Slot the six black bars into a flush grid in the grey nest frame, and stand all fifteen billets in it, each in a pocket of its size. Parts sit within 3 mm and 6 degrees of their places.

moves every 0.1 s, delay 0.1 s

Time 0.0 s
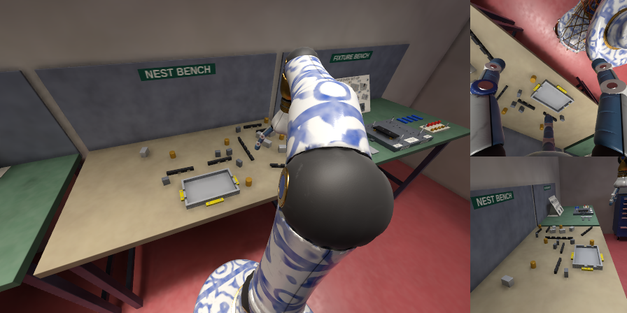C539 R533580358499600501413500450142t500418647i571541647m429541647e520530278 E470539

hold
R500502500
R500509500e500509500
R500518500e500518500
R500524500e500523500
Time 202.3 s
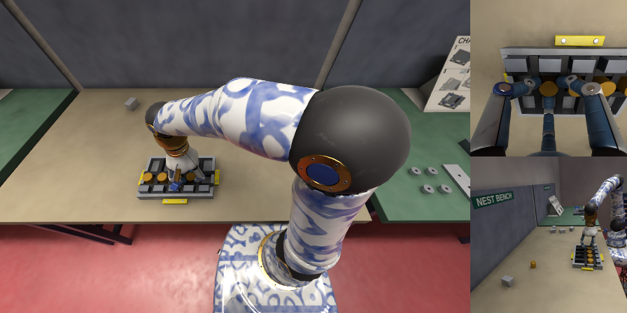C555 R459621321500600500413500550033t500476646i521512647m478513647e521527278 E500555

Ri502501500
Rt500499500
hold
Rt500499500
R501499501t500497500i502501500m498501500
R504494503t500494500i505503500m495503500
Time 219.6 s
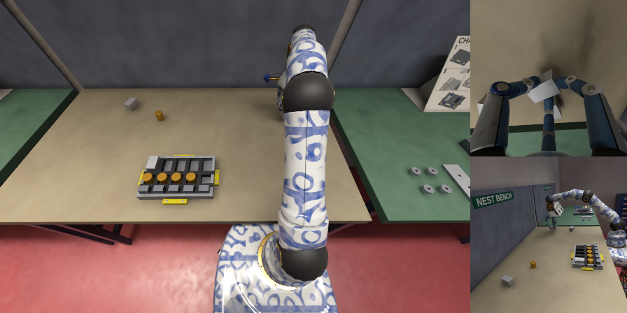C555 R544613401500600500560500580032t500475646i519511645m478513646e530547321 E500555

R448490470497505501500t500509496i492496497m511490494
R447493469497505501500
R446495469497506502500
R446495469497506502500i493497497
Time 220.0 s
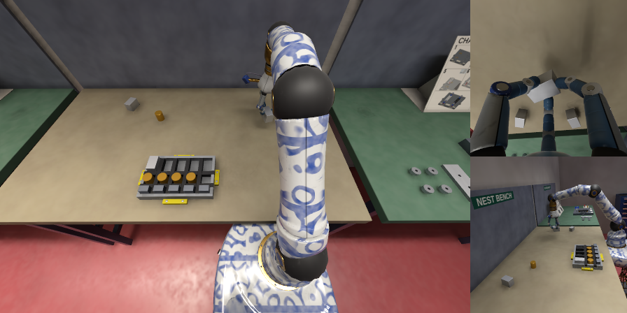C555 R522610388498600497566504575031t500475646i518511645m478512646e522539309 E500555

R447497470497506502500
R447498470498506502500
R447498470498506502500
R447498469497506502500
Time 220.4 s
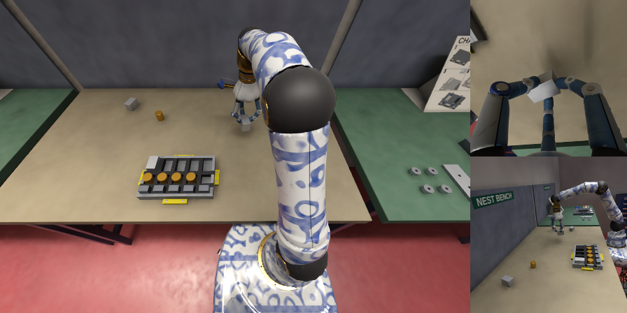C555 R499609375495600495573507568031t500475646i518511645m478512646e517535300 E500555

R447499469497506502500
R447500469498505502500
R447501469498505502500i494496497m511490494
R447501470498506502500
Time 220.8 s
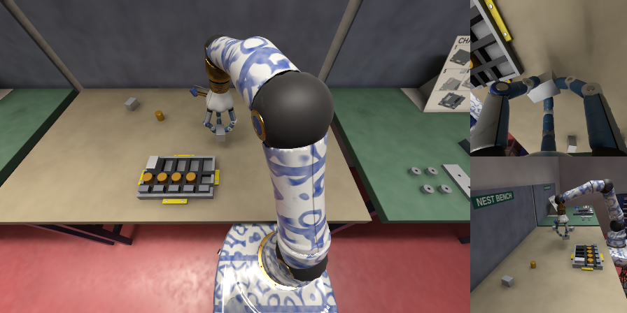C555 R477609362492599492578511562031t500475646i518511645m478512646e513533293 E500555

R447502470498506502500
R448503470498506502500e484502491
R448504470498506502500
R449506470498505503500
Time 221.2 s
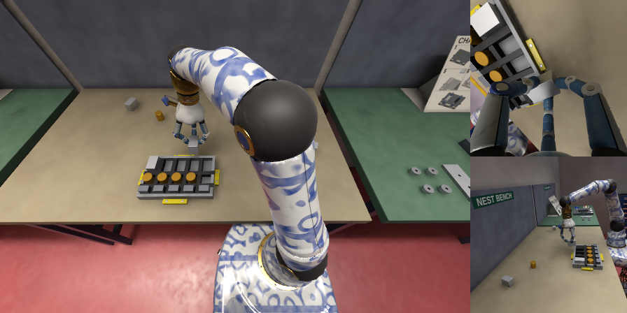C555 R454611349490599490583514554031t500475646i518510645m478512646e507534290 E500555

R457507476499505503500
R466506481499504502500t500510496i495497498m511490494
R476506486
R484507490
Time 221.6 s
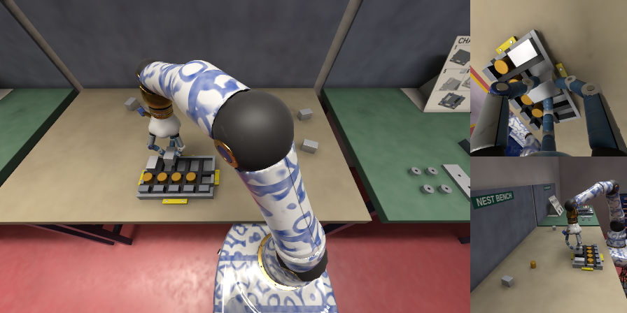C555 R439614340487599489585517549031t500475646i518510645m478512646e502536289 E500555

R491506494
R495504497
hold
hold
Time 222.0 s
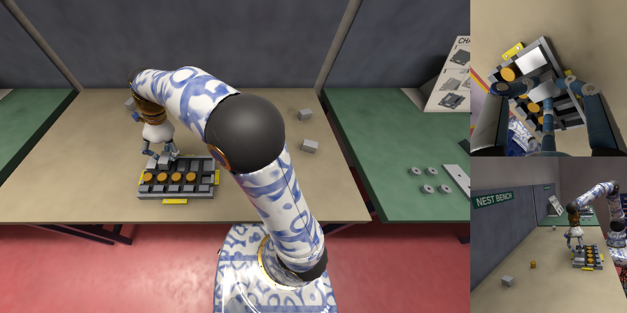C555 R436616339486599489585517550031t500475646i518510645m478512646e500536289 E500555

hold
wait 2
R501499502498499501500
R501499503496498502500i496497499m511489494
R500501502
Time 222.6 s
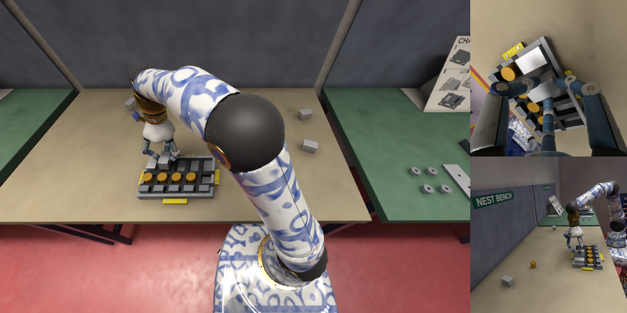C555 R436616339485598486584520550031t500475646i518510645m478512646e500537290 E500555

R501502501
R502501501
R503500503
R502500502
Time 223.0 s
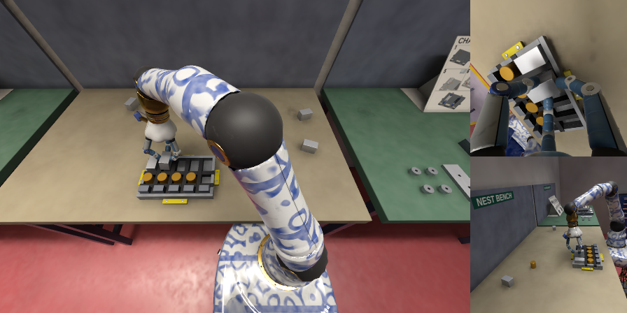C555 R437617340485598486584520550031t500475646i518510646m478512646e500537291 E500555

R501501501
R499502499502500497500
R497503498504500494500
R495503497506500492500
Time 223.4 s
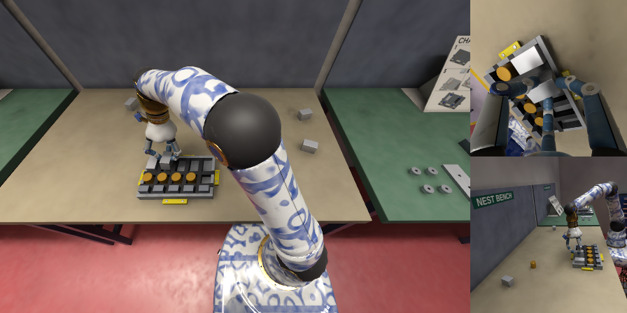C555 R437618340488598488585517551031t500475646i518510646m478512646e499537290 E500555

R496503497506500491500
R497502497504500493500
R497501498503500496500
hold
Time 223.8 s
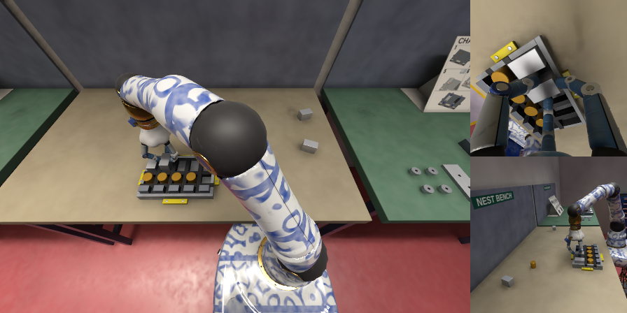C555 R435619339499600495586504551031t500475646i518510646m478512646e495539288 E500555

R500500500500500499500
Rt499511496i497498499m512489493
R500500500500500500500
hold
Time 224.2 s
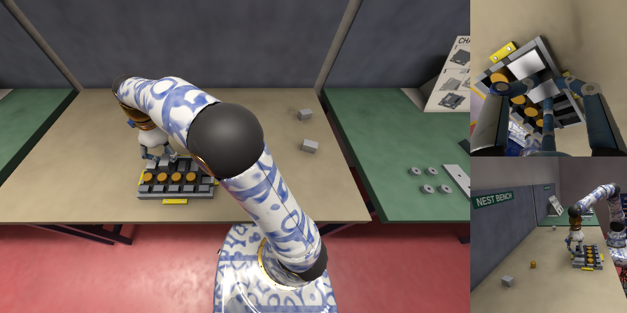C555 R435619339499600495586503551031t500475646i519510646m478512646e494539288 E500555

hold
R501501500502500500500
R501502499504500500500
R501503498
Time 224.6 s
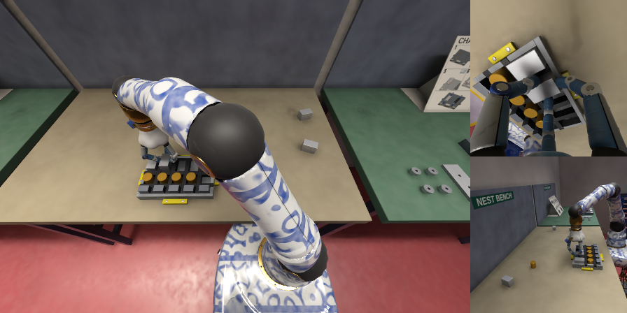C555 R435620339499600498586501551031t500475646i519510646m479512646e495539287 E500555

R500503500t500508497i497498499m509491495
Rt500503499i499499500m503497499
Rt500499500i501500500m499500500
Rt500499500i501501500m499501500
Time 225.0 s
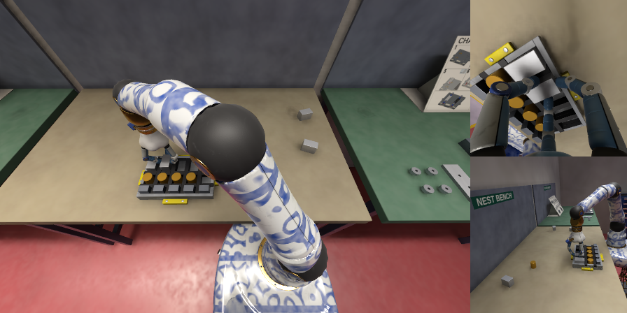C555 R435621339499600499586501551033t500474646i519511646m478513646e495539287 E500555

R501499500
hold
hold
R501497500
R501493500t500498500i502501500m498501500
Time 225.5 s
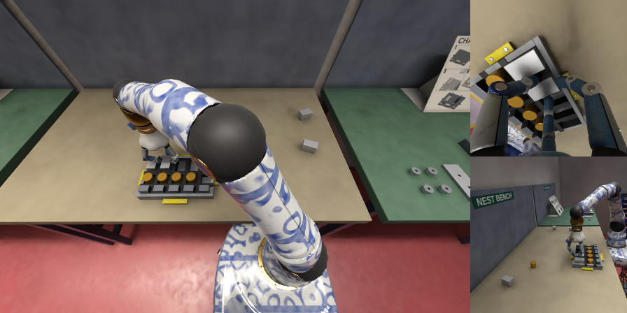C555 R435621339499600499586501551035t500473646i520511646m477513646e495538287 E500555

R500491500t500496500i504502500m497501500
R500492500t500497500i506503500
R500495500t500498500i505503500m498501500
Rt500499500i504503500
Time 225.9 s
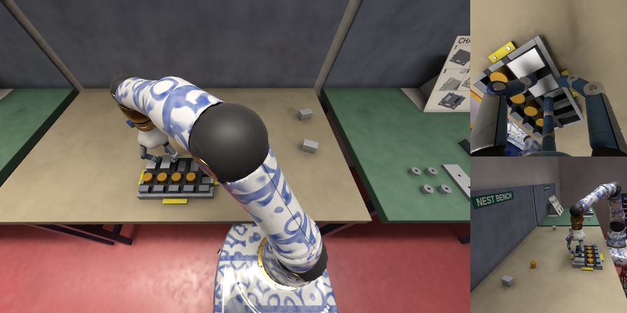C555 R436618339499600499586501551042t500470646i524513646m475514646e496538287 E500555

Rm499501500
Rm499501501
R501499500
R504495504500499499500
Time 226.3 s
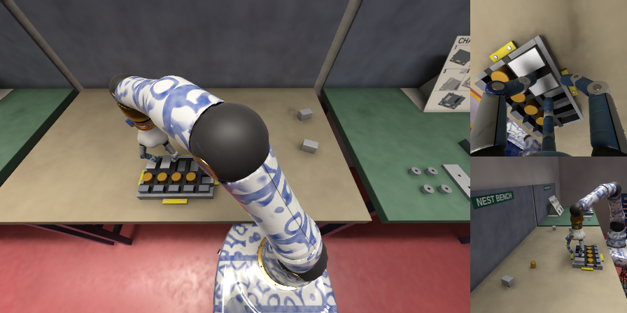C555 R436617339499600499586501551046t500469646i527516646m473515647e496538287 E500555

R510491509500498499500t500499500i501500500m499501500
R522490517500495500500
R533490525500491500500
R543490531500488500500
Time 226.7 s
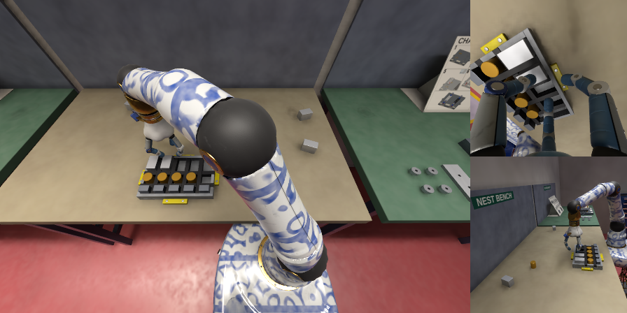C555 R442614344500600499583501556047t500468646i527516646m472516647e498537288 E500555

R548492533500487500500
R552494532500486500500
R553495529500485499500
R555496527500485499500
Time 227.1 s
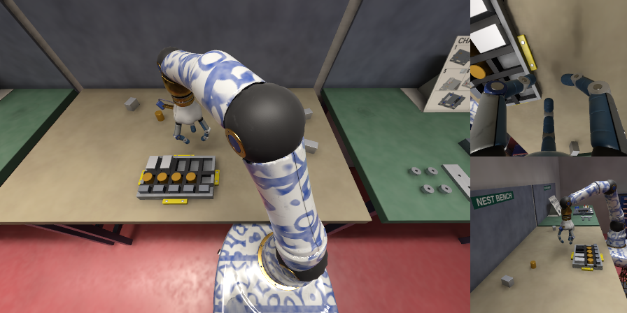C555 R466611359500600499568501573048t500468646i528516646m472516647e508534292 E500555

R557497523500485500500
R558497520500484500500
R558497516500484499500
R559499513500485499500
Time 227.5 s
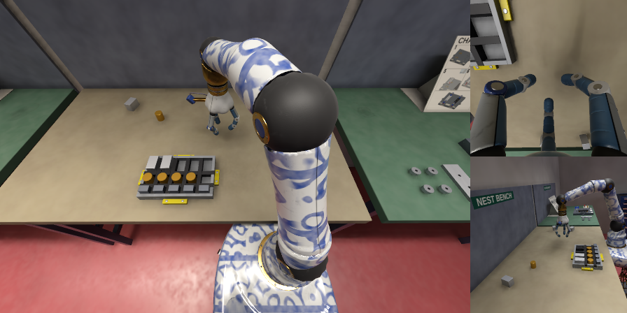C555 R490610368500600499550500587048t500468646i528516646m472516647e517532293 E500555

R561500510500485500500
R560500505500484500500
R561500502500484499500
R560501498500485499500
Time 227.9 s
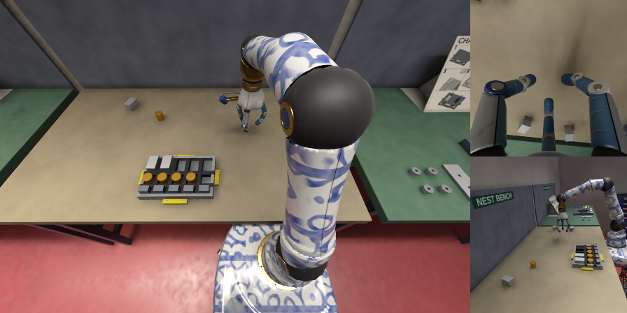C555 R516610371500600500528500596048t500468646i528516646m472516647e525530292 E500555

R561502495500485499500
R560502491500485499500
R560503487500485500500
R558505485500486500500
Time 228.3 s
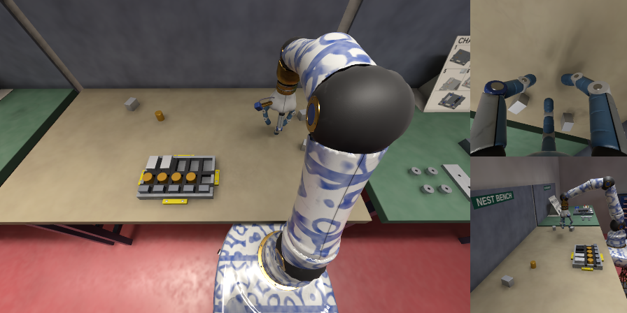C555 R541611368500600500507500600048t500468646i528516646m472516647e532529289 E500555

R556506483500486499500
R546506484499488499500
R536507486499491500500
R525508490
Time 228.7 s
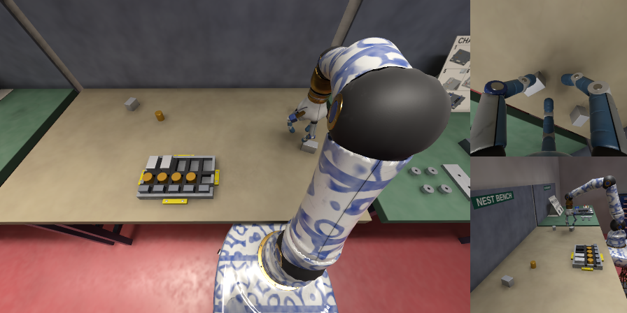C555 R561614361500600500490500599048t500468646i528516646m472516647e536528287 E500555

R519508492500498499500
R511506496
R504504499
hold
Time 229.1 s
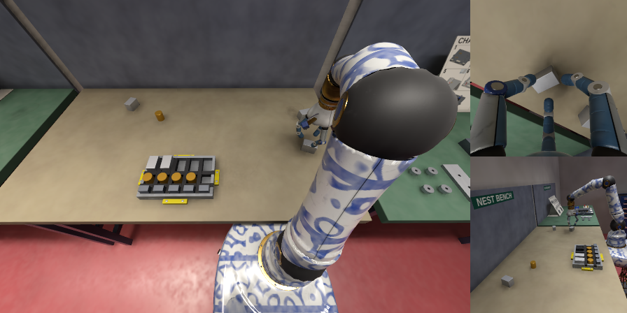C555 R567617359500600500488500599048t500468646i528516646m472516647e537528288 E500555

hold
R500500500
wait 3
R501502501
R501504501500499501500
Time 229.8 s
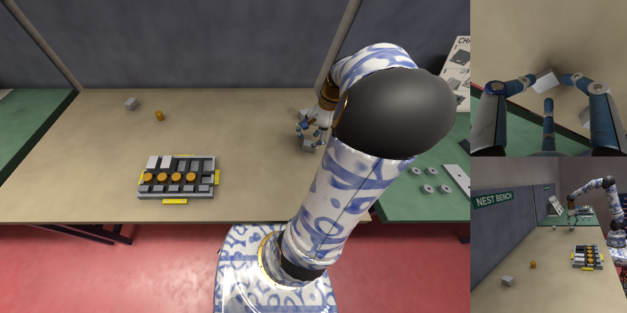C555 R567617359501600500488500599048t500468646i528516646m472516647e537528288 E500555

R501508501
R501511501e497502507
R501512501
R500511500t500502500i498499500m502498500
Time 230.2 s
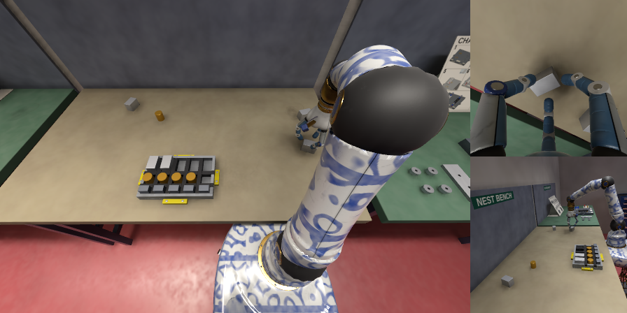C555 R567621360500600500487500599048t500468646i528516646m472516647e537529291 E500555

R500508500t500507500i493496500m507496500
R500505500t500511500i490495500m510494500
R500503500t500510500i491495500m510495500
Rt500502499i497498499m504497498
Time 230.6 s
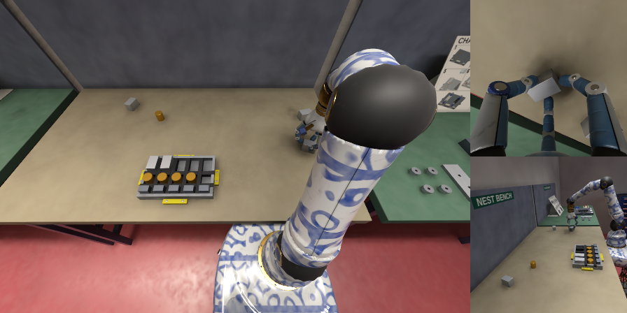C555 R568624360500600500487500599034t500475647i521512646m478514647e537529291 E500555

Rt500505497i494497496m508494495
R500501500t500509495i490494494m513490492
Rt500506497i495497497m508493495
Rt500505498i496498498m507494496
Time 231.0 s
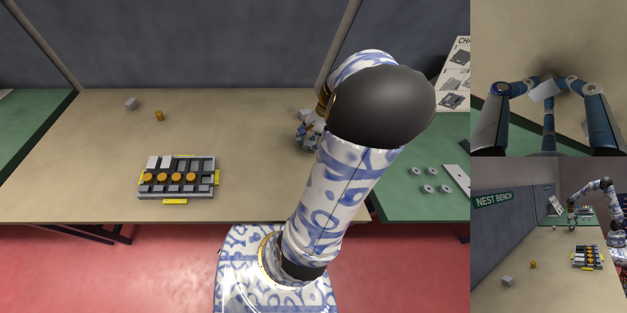C555 R567624360500600500487500599031t500476646i519511645m479513646e537529292 E500555

Rm506493497
hold
R500498500
R500492500
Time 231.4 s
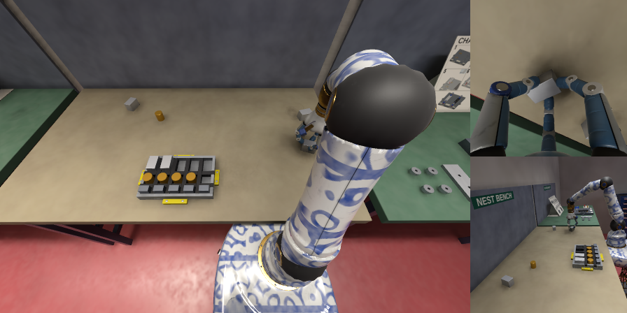C555 R567624360500600500487500599032t500475646i519511645m478513646e537529291 E500555

R498484500
R490474498500502500500
R478469497499506500500
R461475494498511499500t500507498m508492496
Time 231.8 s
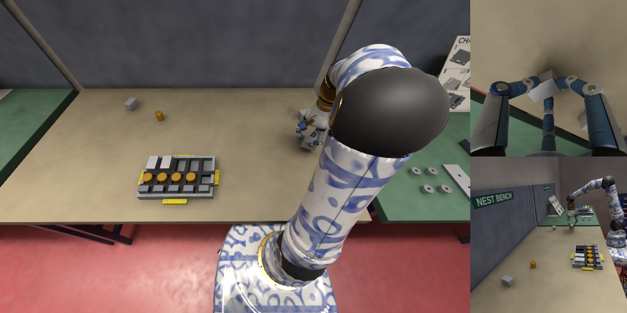C555 R563615359500600500491500600032t500475646i519511645m478513646e536528286 E500555

R448484492497515499500t500508497i494497498m510491495
R440490490497517500500t500509496i493496497m511490494
R439492490497518501500
R440494490497518501500
